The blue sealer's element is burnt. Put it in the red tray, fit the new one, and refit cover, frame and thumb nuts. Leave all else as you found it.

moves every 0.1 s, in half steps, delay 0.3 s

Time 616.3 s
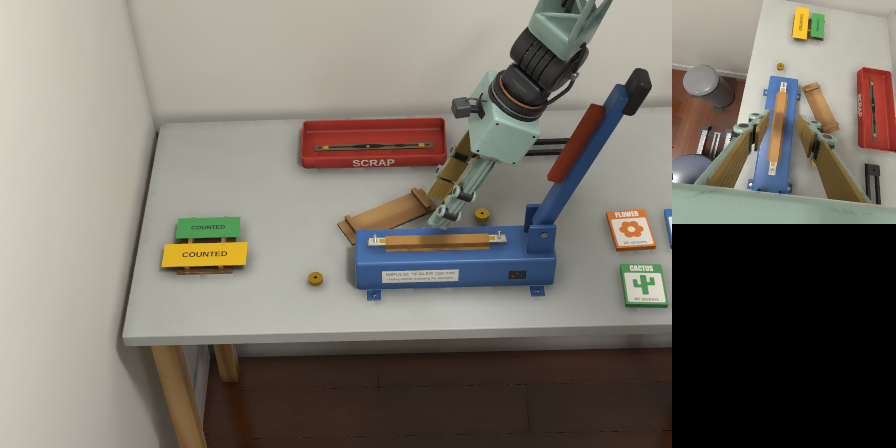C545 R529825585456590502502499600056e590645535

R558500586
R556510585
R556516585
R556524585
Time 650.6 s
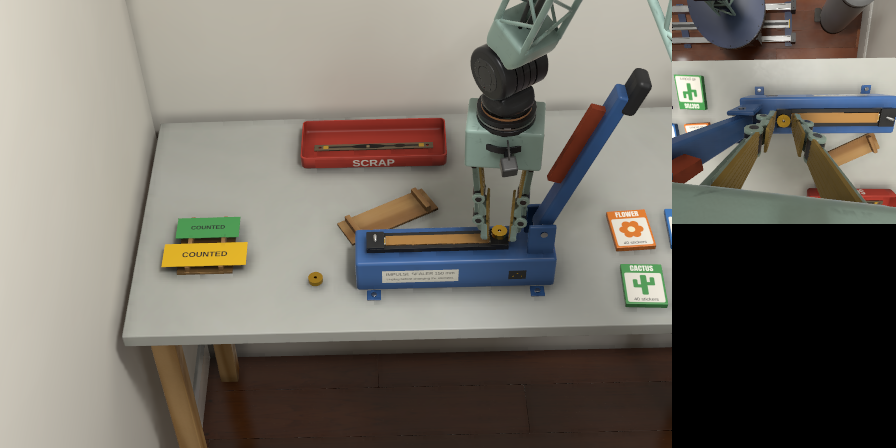C545 R552839582501600500400501509033e579650535

R500500500499420502500
R500500500497422500500
R500500500498422499500
R500500500500422500500
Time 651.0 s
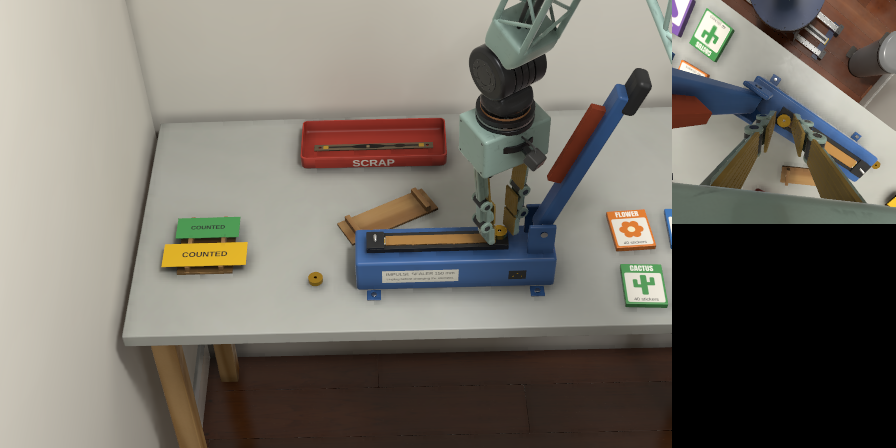C545 R552839582502600500414502450033e579650535

R500500500500420500500
R500500500500420500500
R500500500498420499500
R500500500498422499500
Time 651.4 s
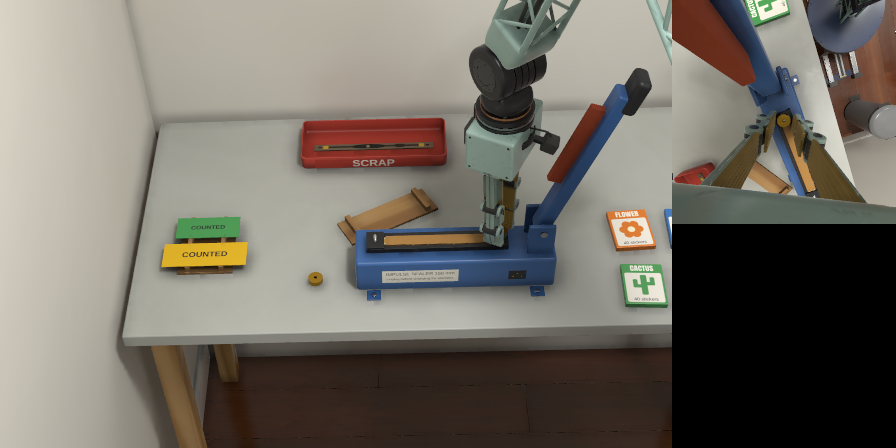C545 R552839582501600500458501409033e579650535

R500500500497422500500
R500500500499420502500
R502500501500420500500
R500500500500422500500
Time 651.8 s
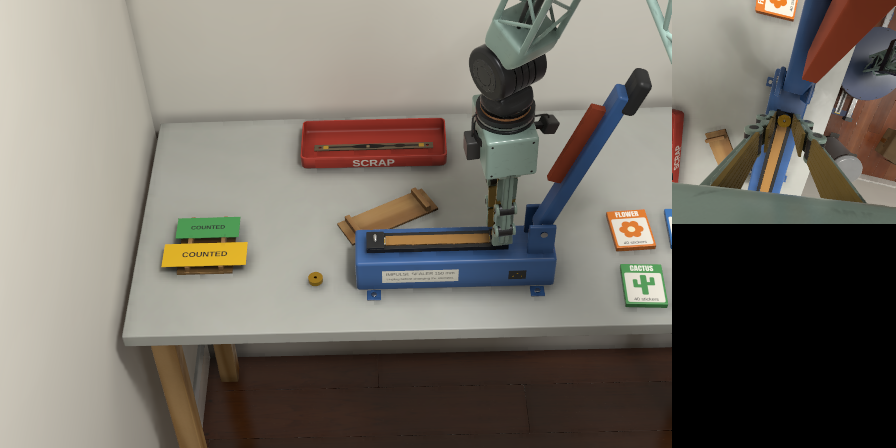C545 R552839582502600500518500402033e579650535

R500500500498422499500
R500500500498420499500
R498500499499420502500
R500500500499422502500
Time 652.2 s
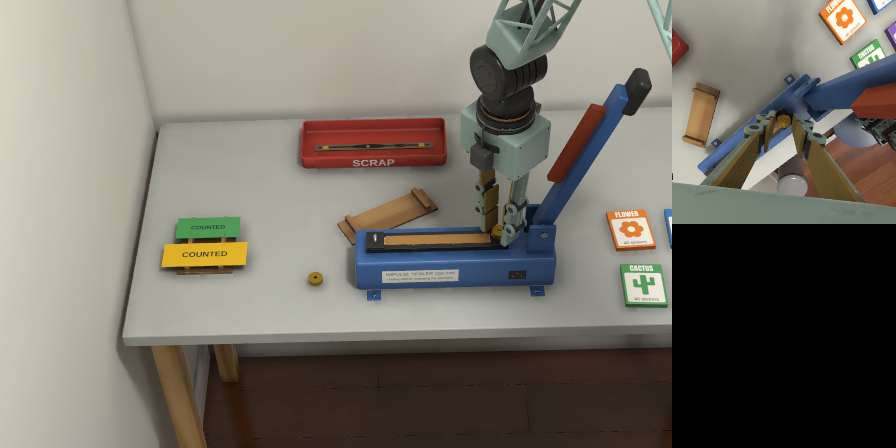C545 R552839582501600500571499430033e579650535

R502500501498422499500
R500500500498422499500
R500500500500436500500
R500500500500468500500
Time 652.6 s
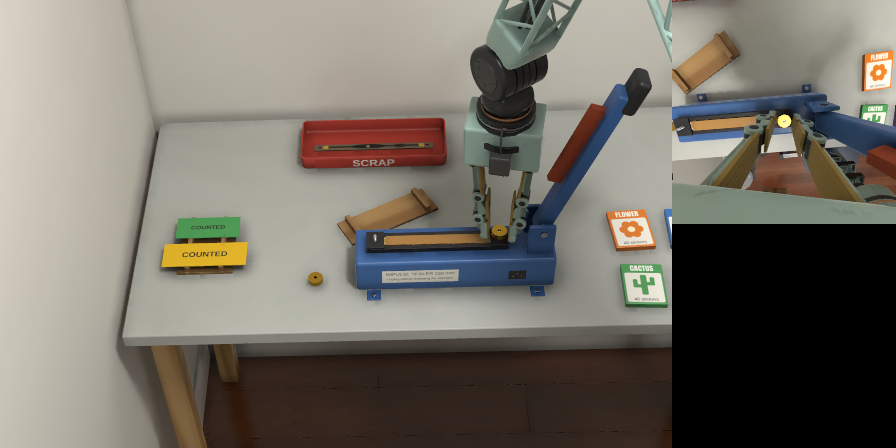C545 R552839582501600500599499484033e579650535

R500500500500492500500
hold
R500500500500502500489
hold
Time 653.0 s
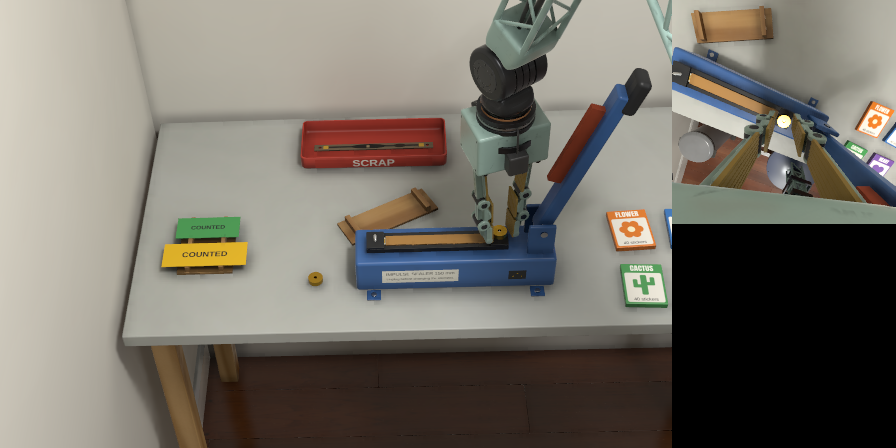C545 R552839582502600500596498528033e579650535

R500500500500500500500
hold
hold
hold
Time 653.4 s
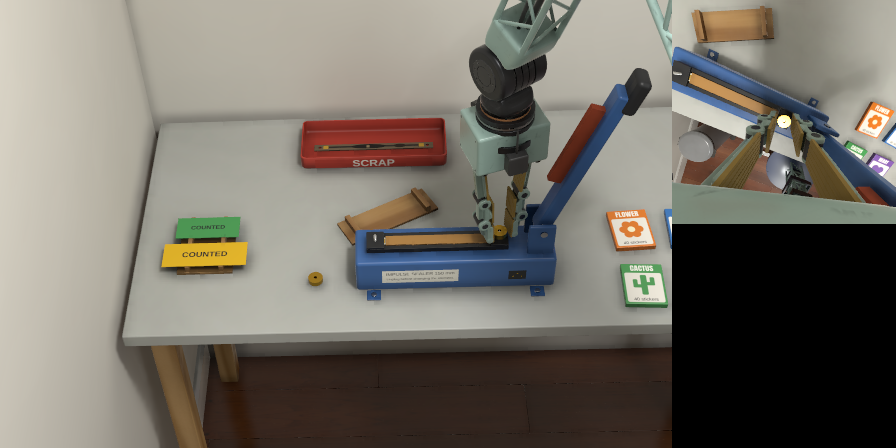C545 R552839582502600500596498528025e579650535

R500500500500500500496
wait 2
R500500500500534500500
R500500500500568500500
R500500500502580501500
R500500500502580501500
R500500500502578501500
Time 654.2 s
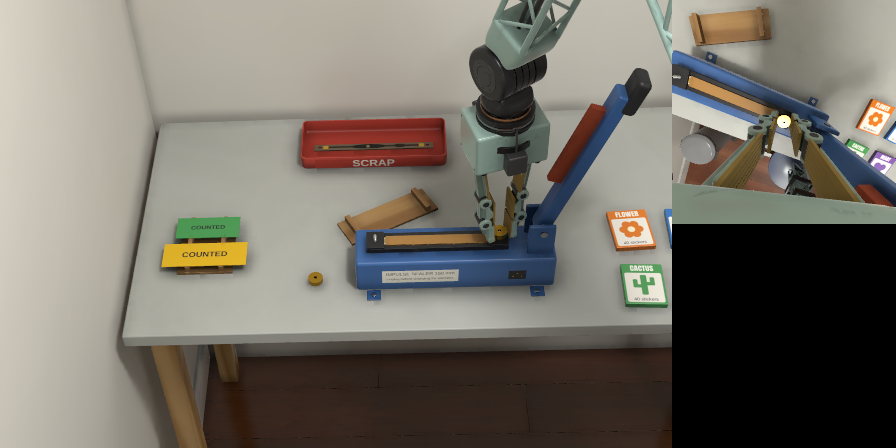C545 R552839582502600500598498518025e579650535

R498500499500578500500
R498500499500580500500
R498500499500580500500
R500500500502578501500
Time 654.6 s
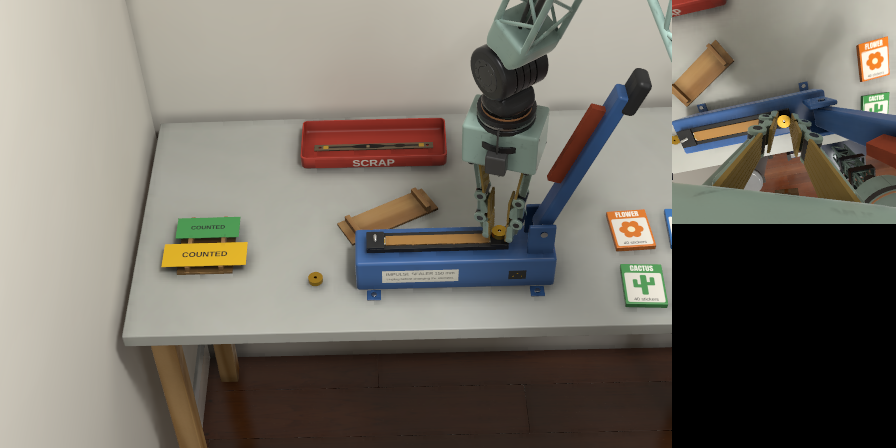C545 R553839582501600500591499458025e579650535

R500500500503578500500
R497500500501580498500
R497500500500580500500
R499500502500580503500
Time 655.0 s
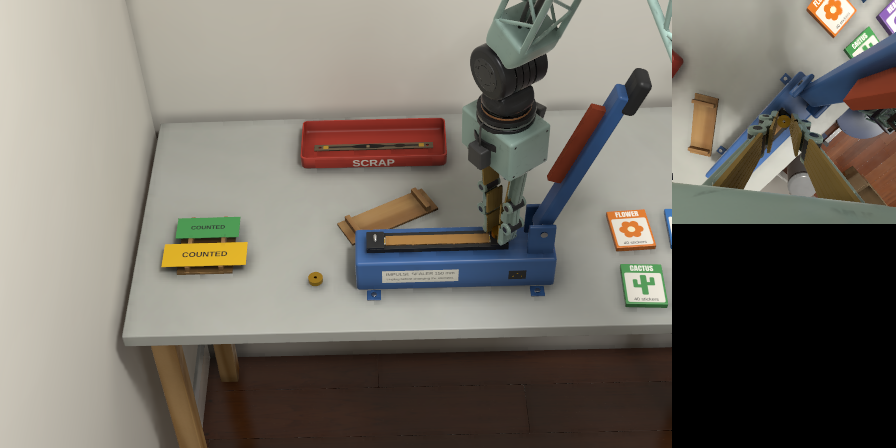C545 R553840582501600500556499417025e579650535

R499500502503580503500
R500500500502578501500
R500500500502578501500
R500500500500580500500
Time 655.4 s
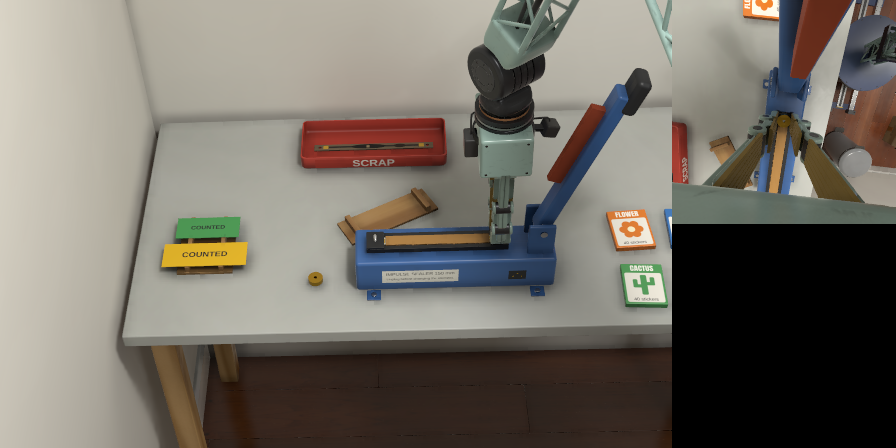C545 R552840582502600500491500400025e579650535

R500500500501580498500
R500500500501578498500
R500500500502580501500
R500500500502580501500
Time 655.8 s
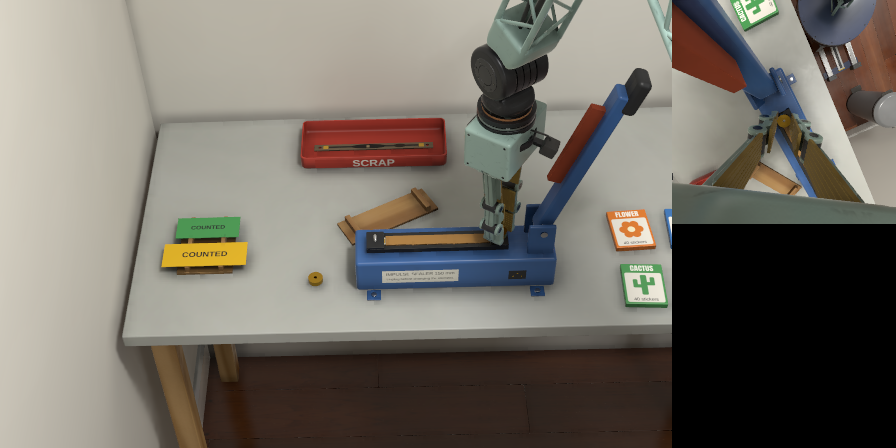C545 R552840582501600500435501424024e579650535

R500500500503580500500
R500500500501578498500
R500500500500578500500
R500500500500580500500
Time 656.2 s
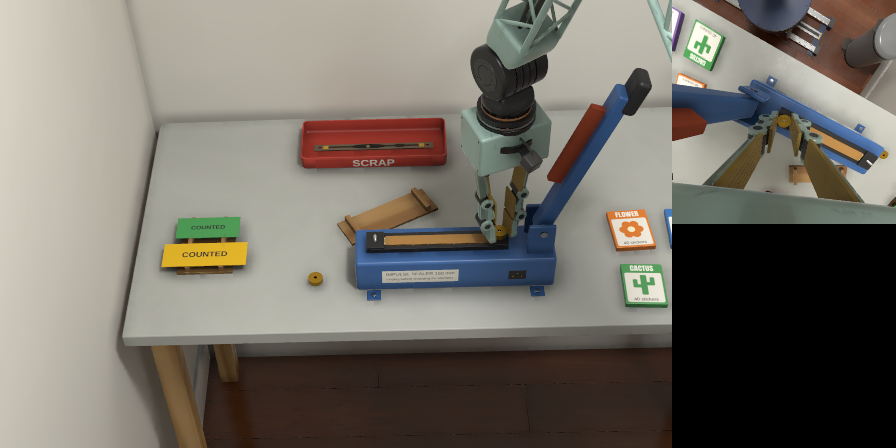C545 R552840582501600500403501475024e579650535

R500500500503580500500
R500500500503578500500
R500500500502578501500
R499500502500580503500
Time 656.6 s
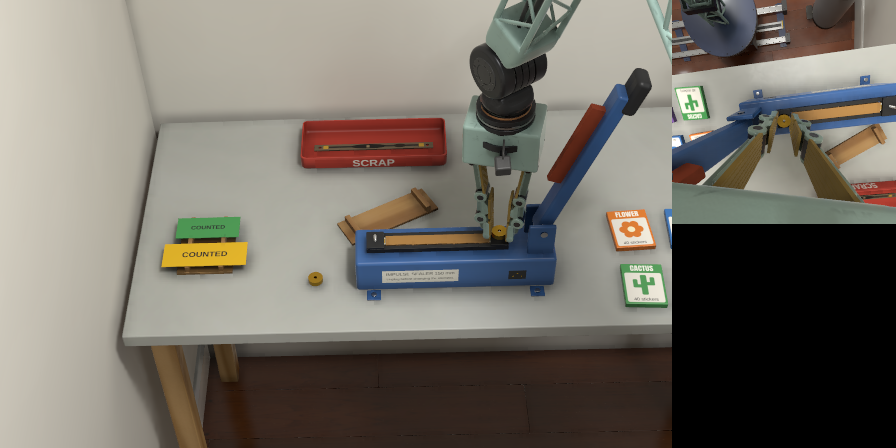C545 R552840582502600499406502535024e579650535

R500500500502580501500
R500500500503580500500
R499500502503580500500
R497500500502578501500
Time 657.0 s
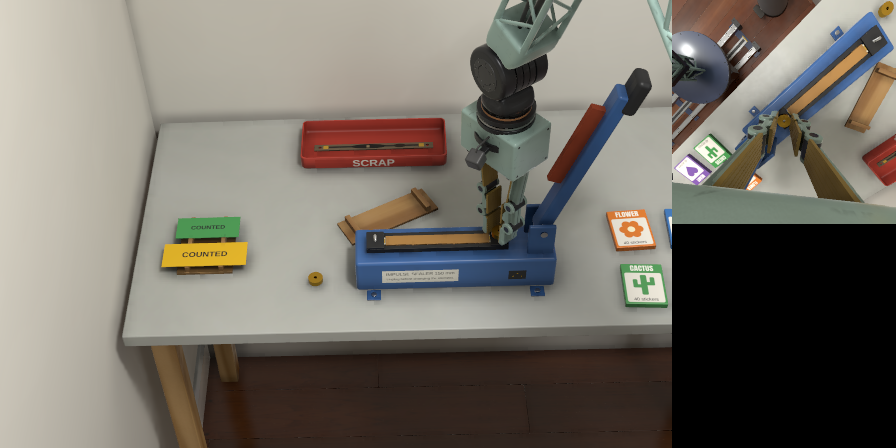C545 R553840582501600500443501582024e579650535

R499500502502580501500
R499500502502580501500
R499500502502580501500
R499500502502580501500
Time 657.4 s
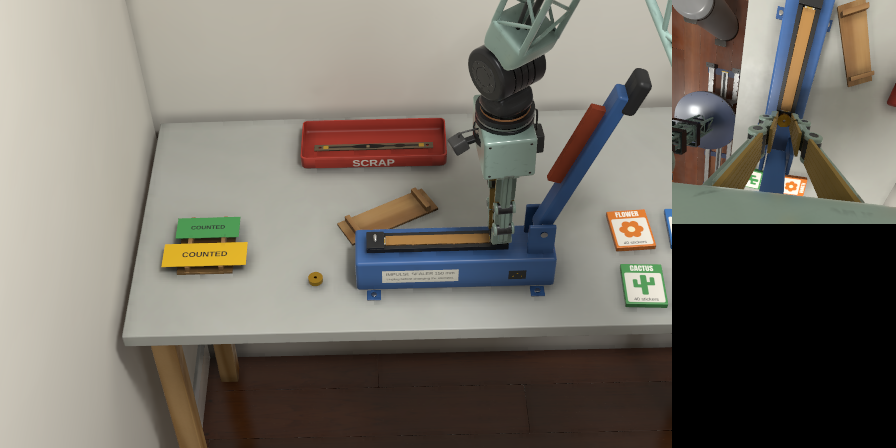C545 R553840582502600500501500600024e578650535

R499500502503568500510
R499500502503538500508
hold
hold
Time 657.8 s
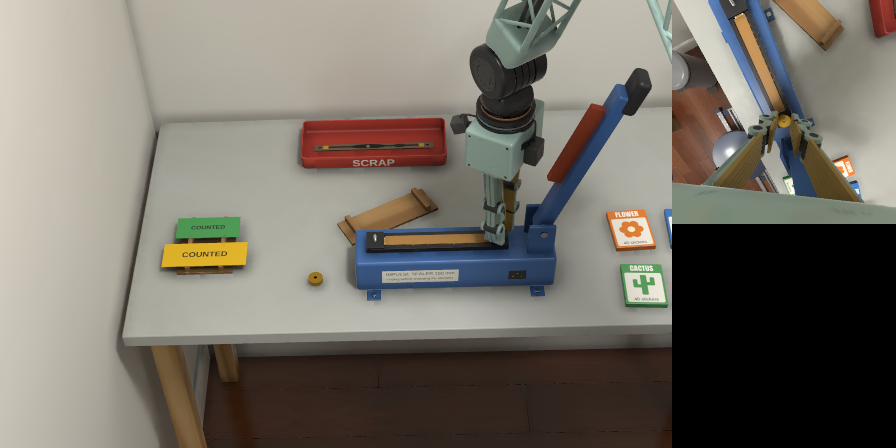C545 R553840582502600499559500581024e579650536

R501500498500490500500
R500500500500460500500
R500500500500432500500
R500500500499420502500
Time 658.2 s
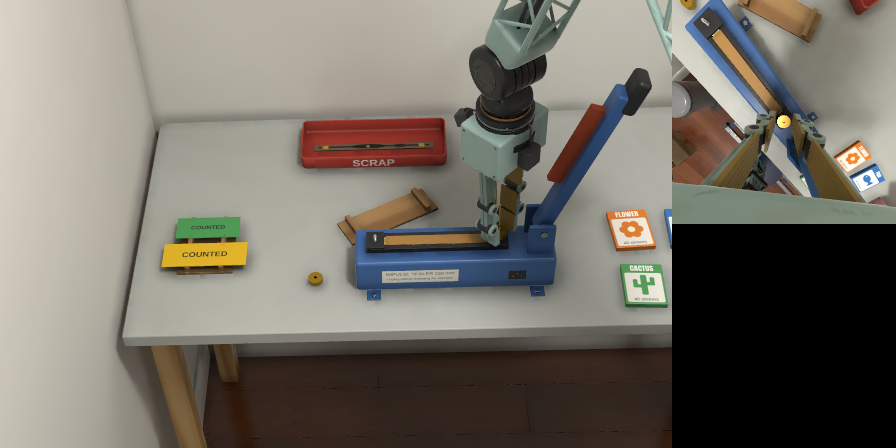C545 R552840582502600500572499570033e579650535

R500500500497420500500
R500500500498420499500
R498500499500420500500
R500500500500422500500
